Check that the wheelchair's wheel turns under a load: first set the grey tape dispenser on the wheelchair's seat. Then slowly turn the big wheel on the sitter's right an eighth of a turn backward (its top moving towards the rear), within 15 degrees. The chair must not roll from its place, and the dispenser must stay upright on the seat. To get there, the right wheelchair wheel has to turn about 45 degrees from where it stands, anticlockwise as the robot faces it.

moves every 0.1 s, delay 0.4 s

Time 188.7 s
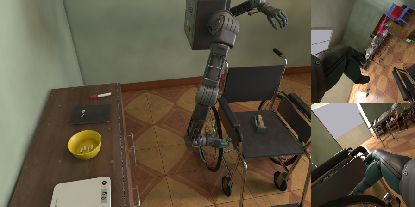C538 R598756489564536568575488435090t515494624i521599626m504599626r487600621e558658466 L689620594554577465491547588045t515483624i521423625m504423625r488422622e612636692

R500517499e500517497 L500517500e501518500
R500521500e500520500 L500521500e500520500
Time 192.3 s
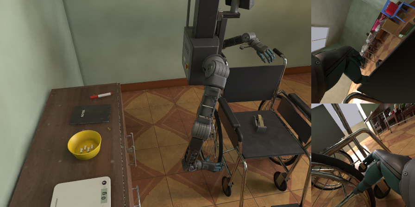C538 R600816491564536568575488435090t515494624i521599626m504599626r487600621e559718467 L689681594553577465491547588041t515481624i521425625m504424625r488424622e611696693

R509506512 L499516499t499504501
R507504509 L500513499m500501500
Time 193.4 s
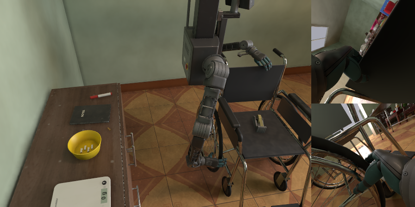C538 R607820501564536567575487435090t515494624i521599626m504599626r487599621e562722473 L689694594554577465491547588040t515481625i521425625m504426625r488425622e605700693

Rm500496500r500494500 Lt500495500i500504500m500504500r500505500
Rt500504500i500497500m500495500r500494500 Lt500495500i500504500m500504500r500505500
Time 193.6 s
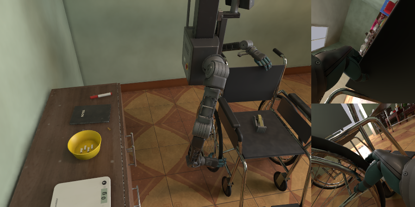C538 R607820501564536567575487435082t515498625i521595626m504596626r487594621e562722473 L689694594554577465491547588032t515476625i521429625m504429625r488429622e605700693

Rt500504500i500497500m500495500r500499500 Lt500496500i500504500m500504500r500500499
Rt500504500m500495500 Lt500500499i500504500m500504500
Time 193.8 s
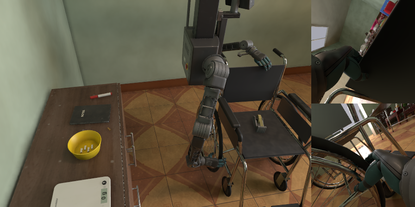C538 R607820501564536567575487435077t515501625i521593626m504593626r487590621e562722473 L689694594554577465491547588026t515473625i521431625m504432625r488433622e605700693

Rt500504500i500497500m500495500 Lt500501499i500504500m500504500r500499499
Rt500499500i500497500m500495500 Li500504500m500504500
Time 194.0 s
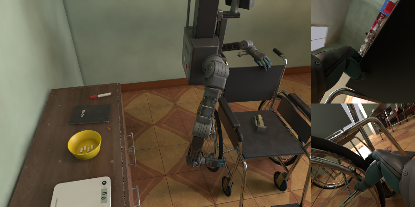C538 R607820501564536567575487435073t515503624i521592626m504591626r487588621e562722473 L689693593554577465491547588022t515470625i521434625m504434625r488434622e605700693

Ri500502500m500495500 Li500504500m500505500
Rm500495500 Lt500501500i500504500m500502500
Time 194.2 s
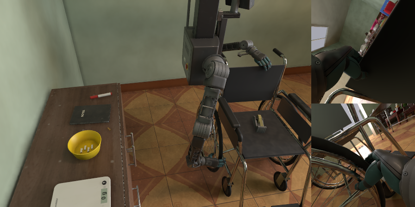C538 R607820501564536567575487435069t515505624i521590626m504588626r487587621e562722473 L689694594554577465491547588019t515470625i521436625m504436625r487434622e605700693

Rm500494500 Li500504500m500499500
Ri500502500m500494500 Li500504500
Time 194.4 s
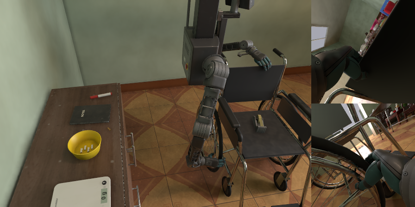C538 R607820501564536567575487435066t515506624i521589626m504585626r487588621e562722473 L689694594553577465491547588018t515471624i521438625m504438625r487433621e605700693

Rm500498500 Li500505500r500499500
Rt500514500i500494500m500496499r500498500 Li500505500
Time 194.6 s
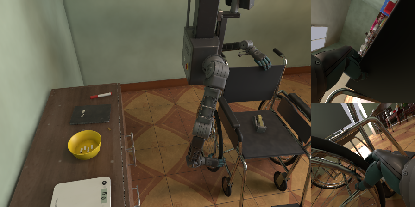C538 R607820501564536567575487435066t515505624i521590626m504582626r487588621e562722473 L689694593554577465491547588016t515471624i521440625m504440626r487433621e605700693

Rt501529497i500485500m500493498r501496500 Lt501495499i500503499m500502499r500500501
Rt502539493i500479499m500489496r501494500 Lt502481494i499510495m500506497r500502500
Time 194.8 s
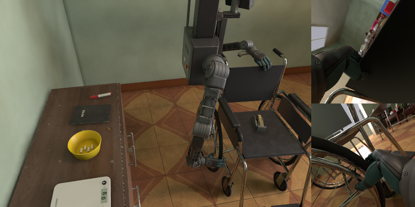C538 R607820501564536567575487435066t515504624i521592626m504579626r487588621e562722473 L689694593554577465491547588016t515472624i521443625m504439626r487433621e605700693

Rm500488496r501493500 Lt504469488i499517491m500510496r500504499
Rt502537492i499481498m500484496r500492500 Lt504468485i499520490m500510495r500506498
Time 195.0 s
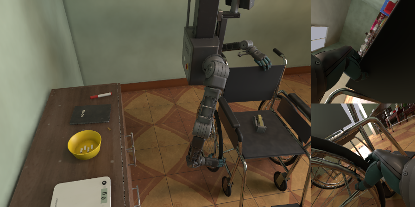C538 R608820501564536567575487435066t515504624i521592626m504578626r487588621e562722473 L689693593554577465491547588015t515472624i521444626m504439625r487432621e605700693

Lt504469486m501511495
hold
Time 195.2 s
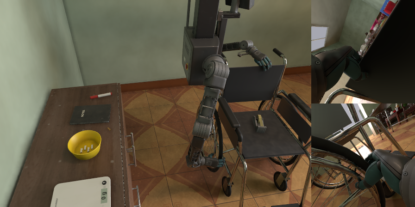C538 R607820501564536568575487435058t515509624i521587626m504578625r487588621e562722473 L689694593554577465491547588013t515470624i521445626m504439625r487432622e606700693

R499500499500500501500i500485500r500493500 L500499500499500500500
Li502521490
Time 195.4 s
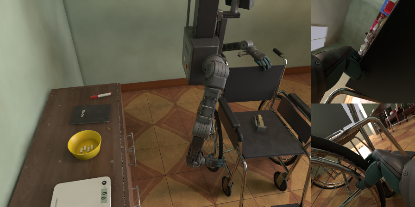C538 R607820502564536567575487435056t516510624i521586625m504578625r488587621e562722473 L689694594554577465491547588009t515467623i523446625m504440625r487433621e606700693

hold
hold
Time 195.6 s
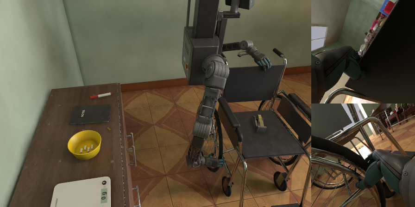C538 R608820501564536567575487435055t515510624i520584625m504577625r487586621e562722473 L688694593553577465491546588008t513466623i518445625m504440625r487434621e606700693

R499497500499500500500 L501498499
R499493501497500500500 L501499497
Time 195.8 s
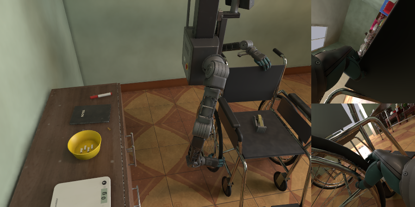C538 R608820501564536567575487435056t515510624i521584625m504577625r487586621e562722473 L688694593553577465491546588008t512466623i518445625m505441624r487434621e606700693

R499488502496500500500 L501499495
R499483502494500500500 L501499492t507469486i500519491
R499480500493500499500 L501499489
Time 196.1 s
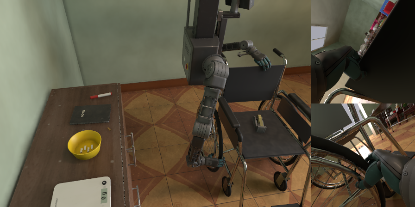C538 R608820501564536567575487435056t515510624i521585625m504577625r487586621e562722473 L688694593553577465491546588008t513466623i519445625m505441624r487434621e606700693

R499477497492500499500
R499477498492500499500
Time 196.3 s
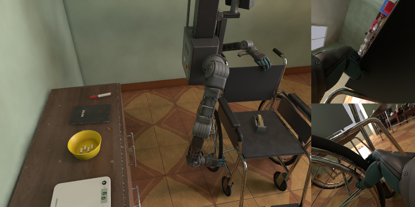C538 R607820502564538567575486435056t515510624i520585625m503577625r487586622e561721472 L688694594553577465491546588008t513467623i519446625m505441624r487435621e606700693

R498478499492500499500
R498480501493499499500e497490487
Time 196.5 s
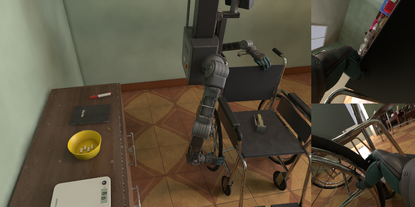C538 R607818504564540565575484436056t514510624i520585625m503577625r486586622e560719468 L688694595553578466490545589008t513469623i520448624m505443624r487436621e606700693

R498480503493499499500e499491488 L501500491
R498480504492500499500
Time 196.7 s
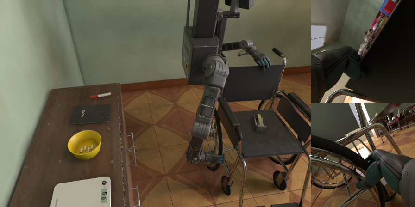C538 R607814504565543563575481437056t514510624i520585625m503577625r486586622e559716465 L688694594553578466490545589009t513470623i521449624m505444624r487437620e606700692

R498480504492500499500
R498480504493499499500
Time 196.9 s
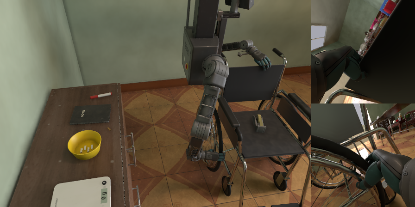C538 R607811505565546561575477437056t514510624i520585625m503577625r486586622e557713462 L689694593553578466490545589009t513470623i521449624m505444624r487437620e607700692

R498481505493499499500 L501501491
R497481506492500499500 L501501490
